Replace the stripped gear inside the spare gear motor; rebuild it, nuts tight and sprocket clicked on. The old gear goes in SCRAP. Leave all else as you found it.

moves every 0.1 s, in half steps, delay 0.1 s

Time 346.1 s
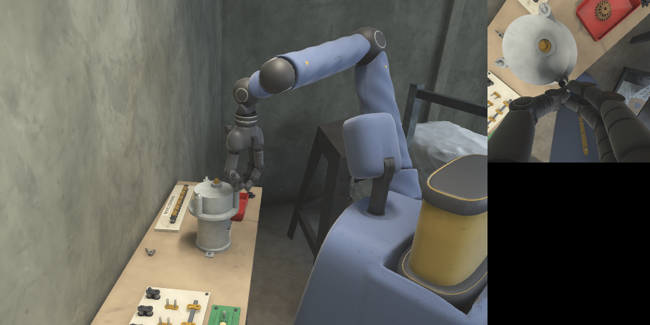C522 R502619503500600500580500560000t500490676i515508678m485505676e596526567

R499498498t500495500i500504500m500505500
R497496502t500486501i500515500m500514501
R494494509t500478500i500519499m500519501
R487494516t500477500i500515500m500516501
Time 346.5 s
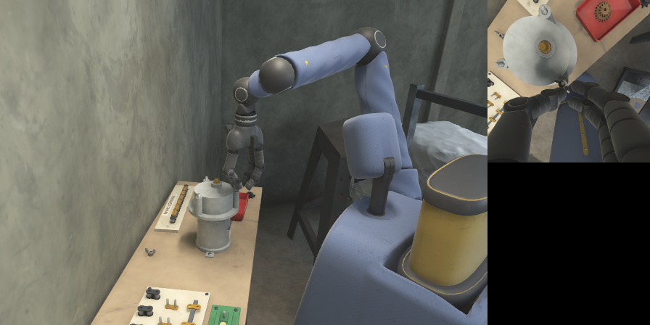C522 R502618504500600500580500560012t500481676i515517678m485514677e596526567

R482496524t500487500m500510501
R487496531t500501501
R500494536t500506500
R515496536t500509500
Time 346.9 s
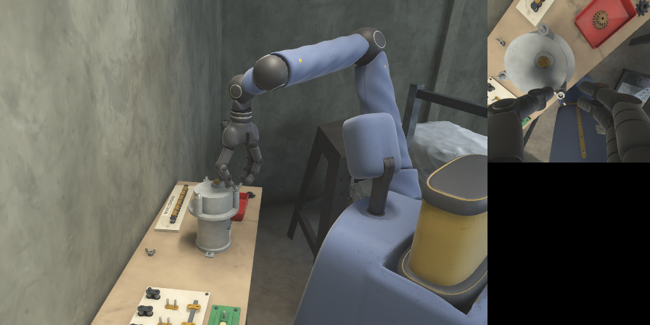C522 R499618510500600500580500560040t500464677i515528678m485527678e597526567

R526498528t500508499
R534498511t500507499
R535498491t500506499e528500505
R529498471502500499500e515498497
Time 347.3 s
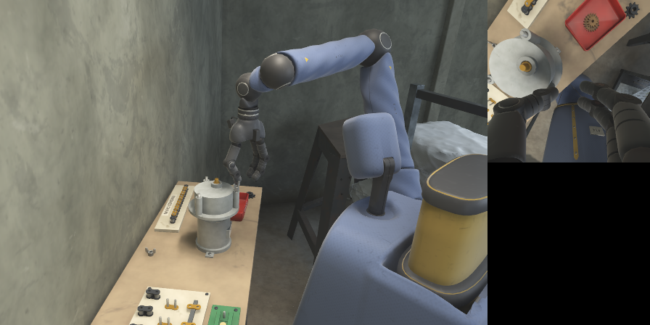C522 R504617515499600500580501560033t500472676i515528678m485527678e603527571

R520498458e501498494
R503500454t500499501e484496491
R488500457t500497501e473496489
R473500470t500496501e468498488
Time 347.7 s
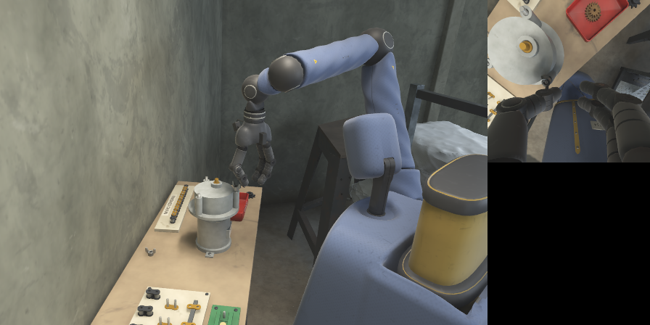C522 R507617507500600500580500560028t500476676i515528678m485527678e604526569

R464500486t500495501e468500488
R463500506t500494501e479502495
R470500523t500493501
R484498537t500494501
